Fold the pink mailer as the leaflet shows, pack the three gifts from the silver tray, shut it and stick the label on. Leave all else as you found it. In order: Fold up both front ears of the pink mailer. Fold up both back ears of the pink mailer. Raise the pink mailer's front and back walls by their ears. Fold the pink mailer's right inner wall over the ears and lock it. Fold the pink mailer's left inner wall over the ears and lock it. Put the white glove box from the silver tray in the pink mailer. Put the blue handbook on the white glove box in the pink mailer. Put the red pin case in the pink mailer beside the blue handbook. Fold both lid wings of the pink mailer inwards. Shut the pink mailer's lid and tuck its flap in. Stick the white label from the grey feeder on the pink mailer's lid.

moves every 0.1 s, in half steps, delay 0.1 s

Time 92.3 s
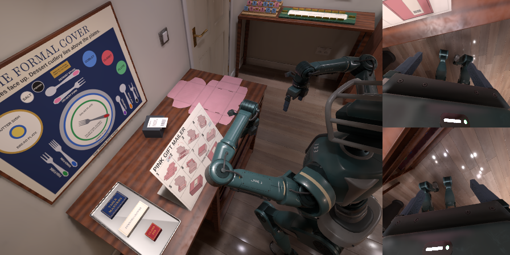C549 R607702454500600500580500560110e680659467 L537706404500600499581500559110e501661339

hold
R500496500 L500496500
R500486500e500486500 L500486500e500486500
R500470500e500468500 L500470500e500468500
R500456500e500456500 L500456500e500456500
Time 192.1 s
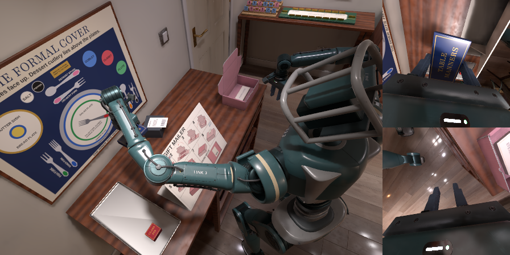C549 R590700474499600500448499585032e661633453 L418662393500600500585500447070e457636336

B532460499
B532460499
B532461499
B530462499
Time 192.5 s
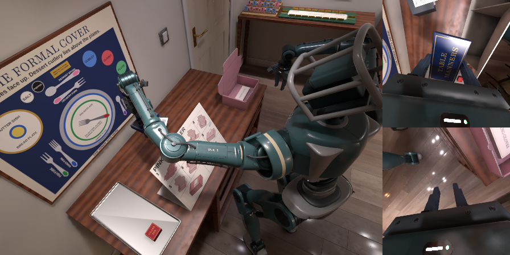C549 R600700493499600500448499585032e672633471 L428662413500600500584500446070e467636355

B529463498
B528465498
B526468499
B524470500
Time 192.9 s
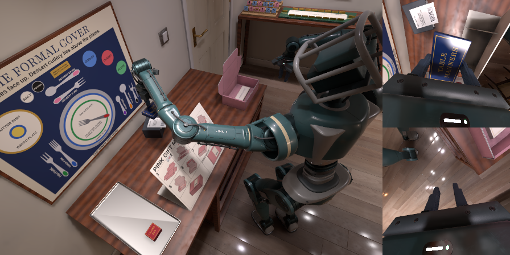C549 R610700510499600500448499586032e681633488 L437662431500600500584500446070e476636373

B522473499
B520475499
B517479499
B513483500
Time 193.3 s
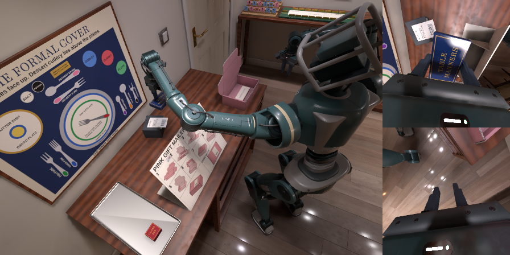C549 R616700522499600500448500586032e688633500 L444662443500600500584500446070e482636385

B510487500
B507491500
B505495500
hold
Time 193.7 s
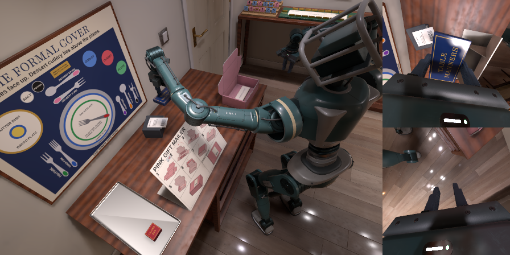C549 R619700527499600500448499586032e690633504 L446662448500600500584500446070e484636390

hold
hold
hold
hold
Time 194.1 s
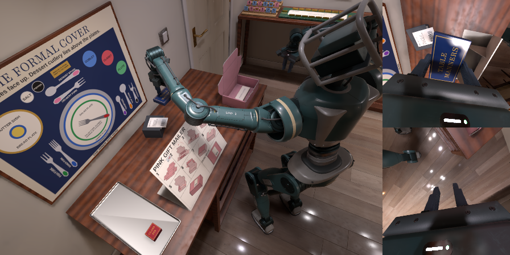C549 R619700527499600500448499586032e690633505 L446662448500600500584500446070e484636390

hold
hold
L536498509
L572500520500498500500
L605498529
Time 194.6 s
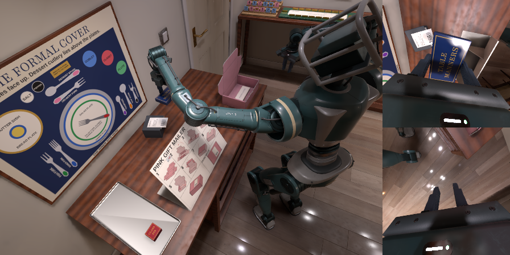C549 R619700527499600500448499586032e690633505 L453662450500600500584500446070e484637388

L623498534500498500500
L634500536500498500500e502494499
L635500538e504484509
L639500540502498499500e504482524
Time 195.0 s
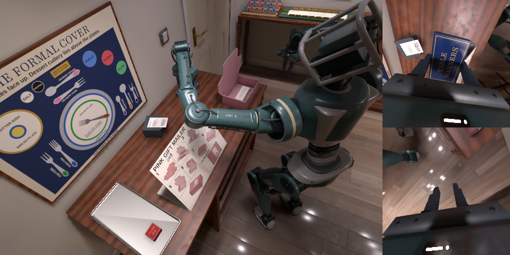C549 R619700527499600500448499586032e690633505 L480662457499600500585501447070e484636388

L639502543e507476539
L633510549499498498500e511472551
L625516557e515468565
L615526569e520472578
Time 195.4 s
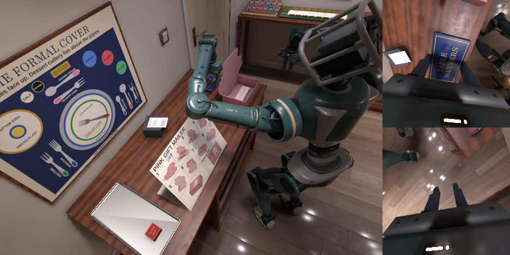C549 R619700527499600500448499586032e690633505 L507664467499600499586500449070e486631398

L608534579502500499500e526476591
L605540585e534480598
L601544586e541486601
L593552589e546498602
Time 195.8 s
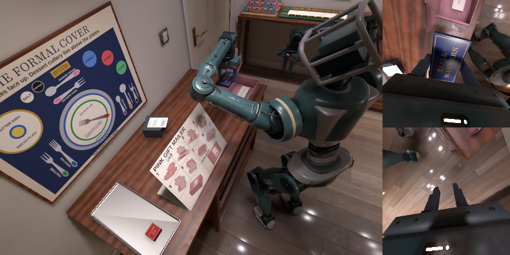C549 R619700527499600500448499586032e690633505 L529672483499600500586500449070e493626418

L580562591e549510600
L568574594e553524597
L560582597e558532594
L555586598e564538589
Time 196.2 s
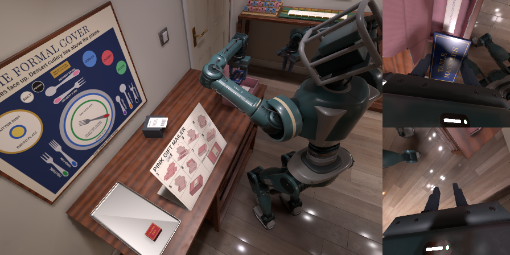C549 R619700527499600500448499586032e690633505 L544687502500600499586500449070e504630438

L554586596e571544585
L553594595e577554580
L550598590
L541604574
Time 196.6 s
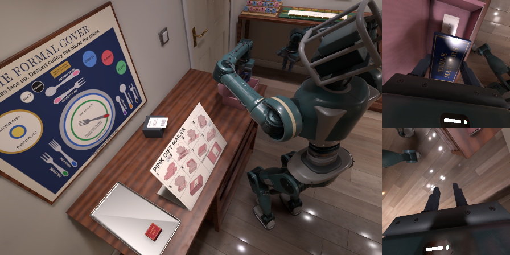C549 R619700527499600500448499586032e690633505 L555706521500600499586499449070e520641455

L531606556
L518600534
L507590517e527550515
L500568507
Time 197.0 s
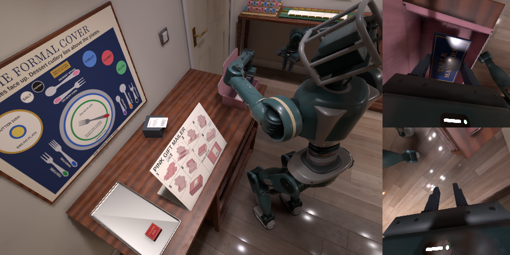C549 R619700527499600500448499586032e690633505 L559727529500600499586500449070e530655462

L499546503
L501522502
hold
L500500500
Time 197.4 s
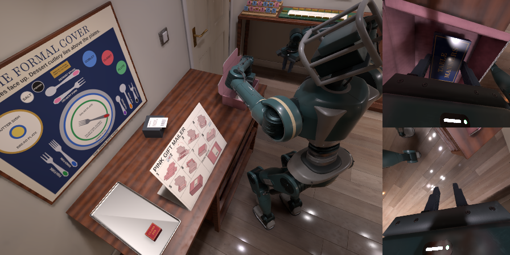C549 R619700527499600500448499586032e690633505 L559733529500600500586500449070e531658462

hold
L500500500500500500512
hold
hold
hold
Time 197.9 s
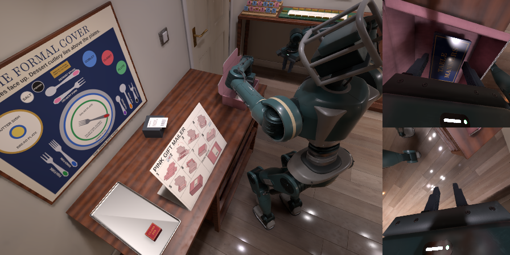C549 R619700527499600500448499586032e690633505 L559733529500600500586500449082e531658462

L500494500
L499464498
L497426495500498500494
L491394484e473432485
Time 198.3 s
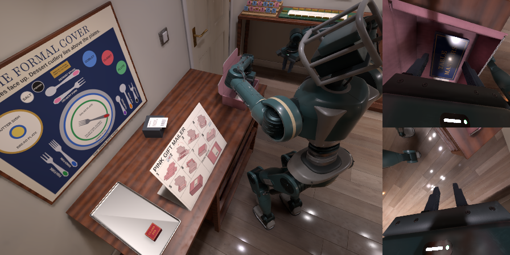C549 R619700527499600500448499586032e690633505 L559726529500600500586500449080e529654461

L487380470500500500500
L473380451
L463388433
L455400417e426436432
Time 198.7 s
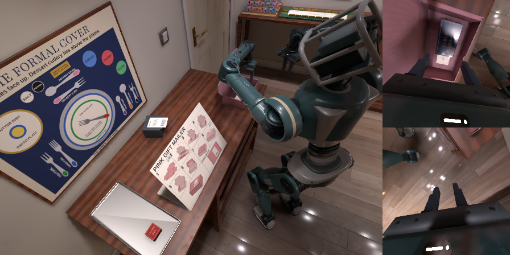C549 R619700527499600500448499586032e690633505 L554701519500600501586501449076e518639453

L450410410e427442422
L447416405e430452417
L444420405e437462412
L440424406e441472407
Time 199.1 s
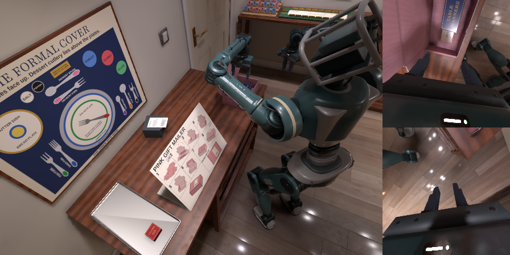C549 R619700527499600500448499586032e690633505 L543683500500600501586501449076e503628436

L432430406e446480404
L419442408e449492402
L407452411e451506398
L396460414e457516399
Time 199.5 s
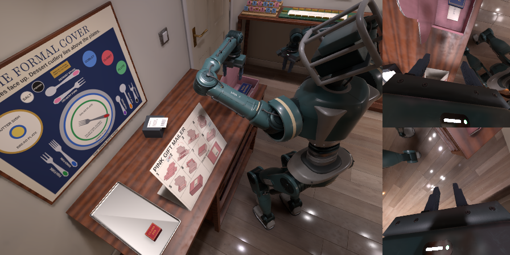C549 R619700527499600500448499586032e690633505 L527670481500600501586501449076e492626415

L389462414e463524397
L387468418497504499500e471528406
L384476424497510499500e479530417
L379486433498516501500
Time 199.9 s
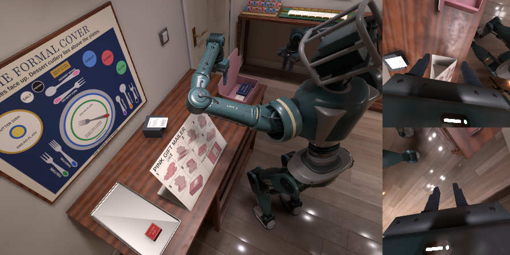C549 R619700527499600500448499586032e690633505 L504663464500600500584500446076e486632395

L373494439498522501500
L368498443498526501500
L369500444498528501500
L366502444498530501500e498516470
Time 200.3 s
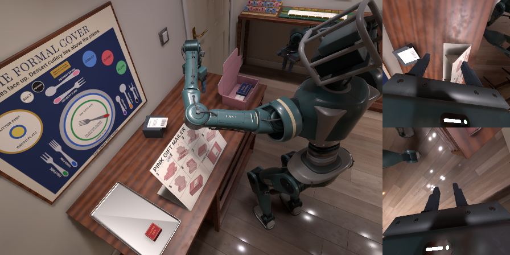C549 R619700527499600500448499586032e690633505 L478662452500600501574500432076e484639384

L364502443498530501500e501504480
L365500445500530500500e502498492
L370500446500528500500e502492503
L388502454499524503500e500490514
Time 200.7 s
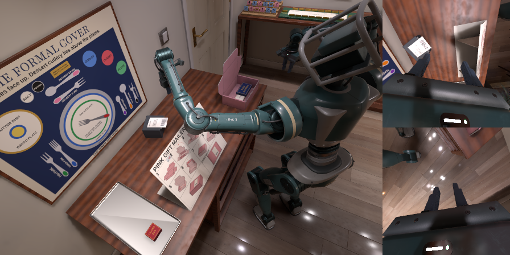C549 R619700527499600500448499586032e690633505 L450662441501600501558500418076e484639382

L411502462498520504500
L448502478
L480500492
L494500499
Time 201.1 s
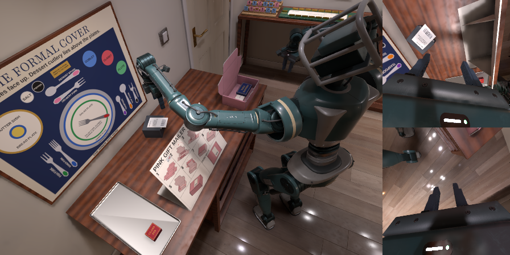C549 R619700527499600500448499586032e690633505 L438662436500600500550500414076e484637385

hold
L497502499500500500500 B500500501
B499502508
L500500500 B497506521
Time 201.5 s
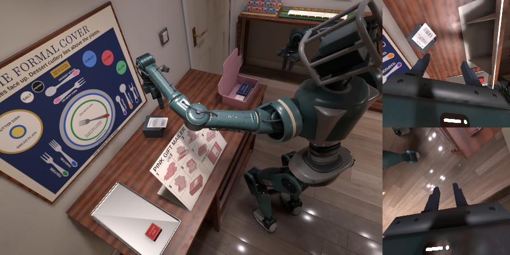C549 R618700527499600500448499585032e689633505 L438662434500600500551500414076e484637384

B494511536
B492514550
B491517561
B489519570
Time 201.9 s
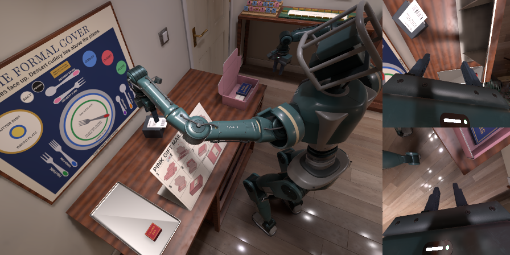C549 R597700521499600500437499577032e671633509 L431662405500600500562500422076e484637361

B488520574
B488520575
B489519571
B490517564
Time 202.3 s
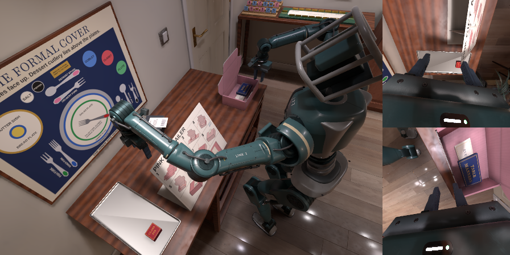C549 R567700505499600500422500562032e641633510 L429662357500600500577500437076e490637326

B492515555
B494511543
B496507528
B498503512
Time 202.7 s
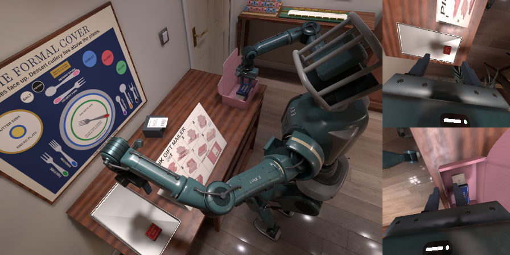C549 R550700493500600500414500551032e623633507 L433662328500600500585500447076e498638305

hold
hold
hold
hold
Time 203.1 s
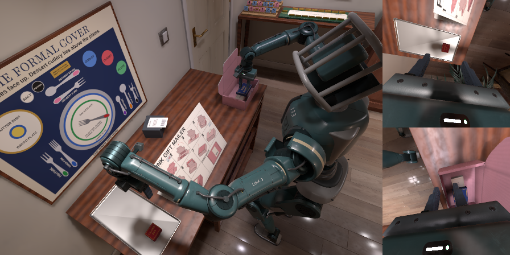C549 R550700493499600500414499551032e623633507 L433662328500600500585500447076e498637305

L496528486
L491556471
L487586455
L486600449
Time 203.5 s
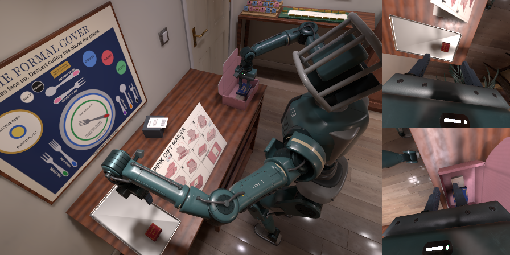C549 R550700493499600500414499551032e623633507 L432672322500600500585500448076e499642301

L486608451
L485606457
L488610469
L490612479
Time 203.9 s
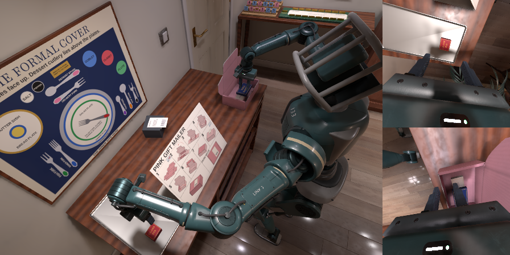C549 R550700493499600500414499551032e623633507 L429695313500600500585500448076e501650296

L491616489
L489618493e493516509
L491604495e491510513
L494580497500502502500
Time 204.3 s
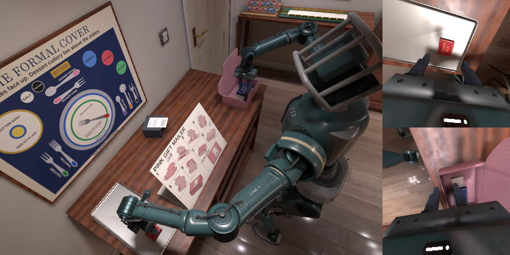C549 R550700493499600500414499551032e623633507 L427719312501600500585500448076e500654298

L496544498
L498514500
hold
hold
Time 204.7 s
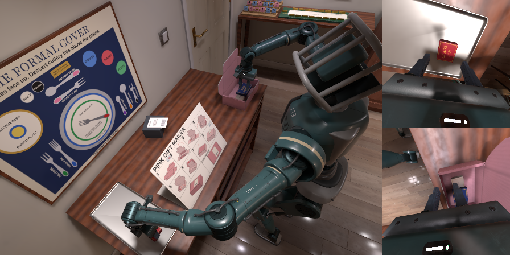C549 R550700493499600500414499551032e623633507 L427725311500600500585500447076e499655299

L502528502500498500489
L504556504
L502566504
L500556502
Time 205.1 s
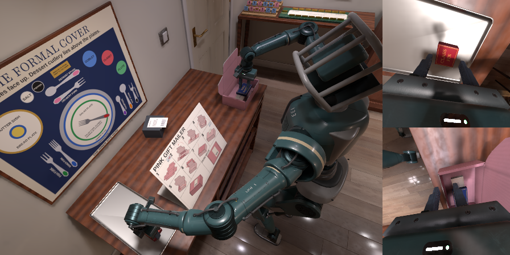C549 R550700493499600500414499551032e623633507 L427734312500600500585500448065e498657300

L500534500
hold
hold
L500498500500500500483
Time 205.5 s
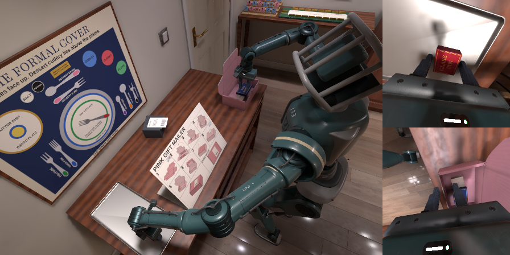C549 R550700493499600500414499551032e623633507 L427738312500600500585500448065e497658301

hold
L500500500
hold
hold
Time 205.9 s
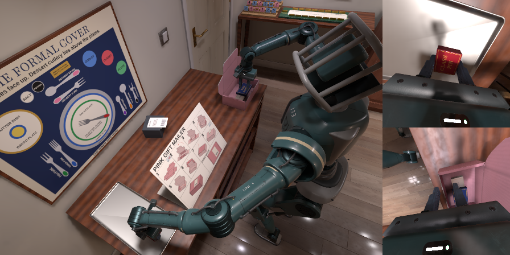C549 R550700493499600500414499551032e623633507 L427738312500600500585500448049e497658301

hold
L500476500500500500497
L502450500
L502420502
L504400504
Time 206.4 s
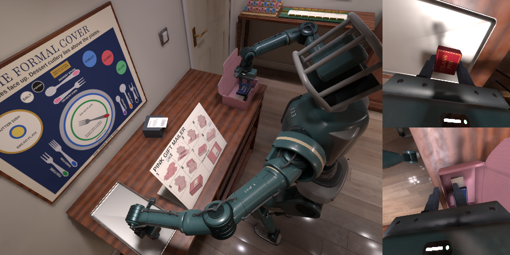C549 R550700493499600500414499551032e623633507 L427729312500600500585500448049e499656298

L505384506
L507380505e509474491
L507376505
L509374507
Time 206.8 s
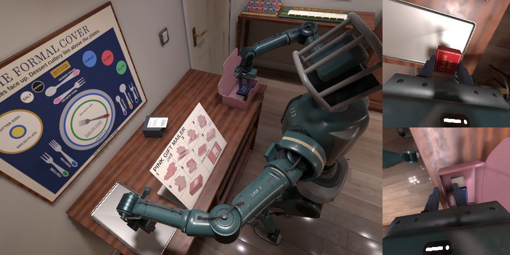C549 R550700493499600500414499551032e623633507 L428704313499600500585501448049e502651296

L512378517
L513382529
L515384541
L518388548e487456528
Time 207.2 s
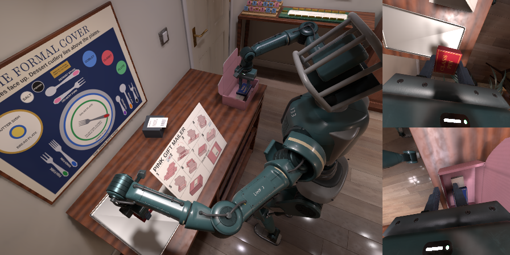C549 R550700493499600500414499551032e623633507 L431678318499600500585501448049e500646298

L517404546e491456527
L514424537
L508458521
L503484508
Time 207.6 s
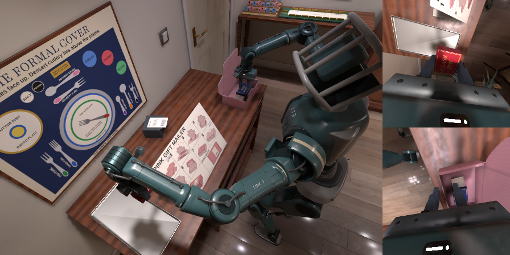C549 R550700493499600500414499551032e623633507 L434662326499600500585500448049e499638303

hold
hold
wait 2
L498502500
hold
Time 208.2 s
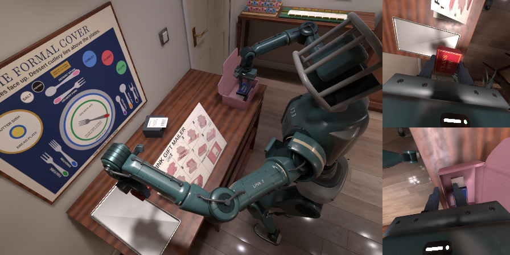C549 R550700493499600500414499551032e623633507 L434662326500600500585500448049e499638303

hold
hold
B500499500
B500497500
B499493501
